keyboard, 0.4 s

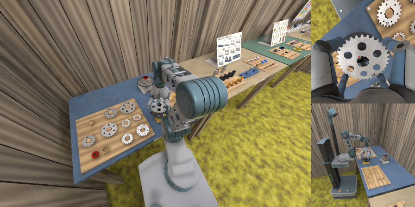R 22 540 453, -1 100 0, -64 0 77, 135, tips 0 -77 158, 77 0 158, 0 77 158, -77 0 158. Base. Camera 673, 0 76 65, 100 0 0

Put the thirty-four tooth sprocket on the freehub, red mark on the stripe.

> d8 f12 w1 q1 x15
